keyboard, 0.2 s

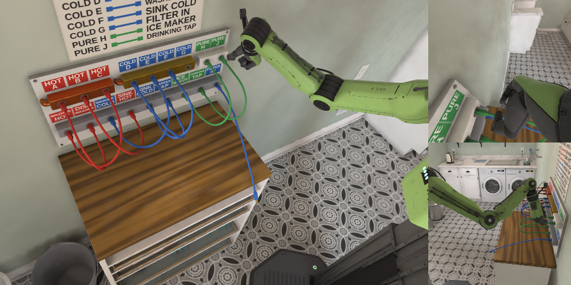R 165 720 886, -53 80 28, 82 41 40, 9, tips 18 30 106, 18 64 108, 7 44 74, -10 40 66. Base. Camera 1904, 10 80 59, 99 -13 0

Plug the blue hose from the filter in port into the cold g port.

> r2
